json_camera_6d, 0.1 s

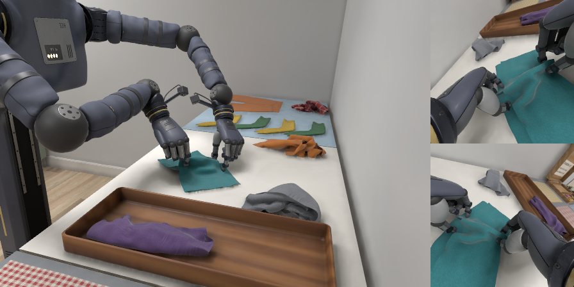R -88 53 896, 17 88 45, 54 30 -79, 0, tips 16 40 123, 16 55 124, 6 45 63, -10 43 56, -22 42 51. L 12 61 962, -24 95 21, -50 -31 81, 23, tips 15 -21 124, 15 -74 126, 7 -44 74, -10 -40 66, -21 -39 59. Base. Camera 401, 4 -94 -34
{"right": {"position": [-0.088, 0.053, 0.896], "rotation": [0.822, -0.381, 0.423, 0.542, 0.297, -0.786], "gripper": 0.000, "thumb": [0.016, 0.040, 0.123], "index": [0.016, 0.055, 0.124], "middle": [0.006, 0.045, 0.063], "ring": [-0.010, 0.043, 0.056], "little": [-0.022, 0.042, 0.051]}, "left": {"position": [0.012, 0.061, 0.962], "rotation": [-0.834, -0.090, -0.545, -0.498, -0.306, 0.812], "gripper": 0.023, "thumb": [0.015, -0.021, 0.124], "index": [0.015, -0.074, 0.126], "middle": [0.007, -0.044, 0.074], "ring": [-0.010, -0.040, 0.066], "little": [-0.021, -0.039, 0.059]}, "base": [0.000, 0.000, 0.000]}

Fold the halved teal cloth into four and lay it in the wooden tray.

{"right": {"position": [-0.088, 0.053, 0.896], "rotation": [0.822, -0.381, 0.423, 0.542, 0.297, -0.786], "gripper": 0.000, "thumb": [0.017, 0.051, 0.118], "index": [0.019, 0.043, 0.119], "middle": [0.006, 0.045, 0.064], "ring": [-0.010, 0.043, 0.056], "little": [-0.022, 0.042, 0.051]}, "left": {"position": [0.012, 0.062, 0.963], "rotation": [-0.833, -0.091, -0.546, -0.498, -0.306, 0.811], "gripper": 0.011, "thumb": [0.015, -0.031, 0.123], "index": [0.016, -0.063, 0.124], "middle": [0.007, -0.044, 0.071], "ring": [-0.010, -0.040, 0.063], "little": [-0.021, -0.039, 0.057]}, "base": [0.000, 0.000, 0.001]}
